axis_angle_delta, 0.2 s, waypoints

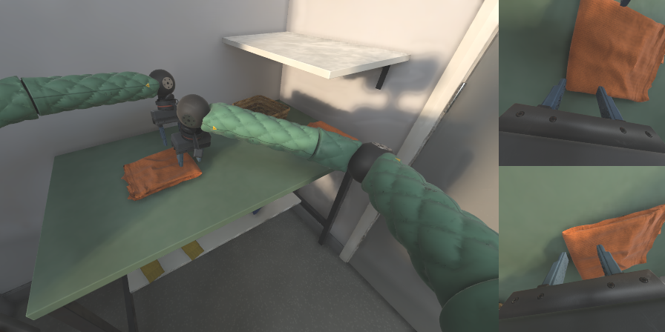R 701 239 68, 18 27 -95, -62 78 11, 55. L 819 334 69, -25 -7 -97, -62 78 11, 57. Base. Head 3 39. Camera 150 8 507, 77 4 -64, 5 -100 0

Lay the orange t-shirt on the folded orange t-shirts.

right position: 0.8 -1.0 -0.6; rotation: -0.47 0.88 0.00 1.3; gripper: 5.7
left position: 0.9 -1.2 -0.8; rotation: -0.81 -0.58 -0.08 0.4
base: 0.0 0.0 0.0
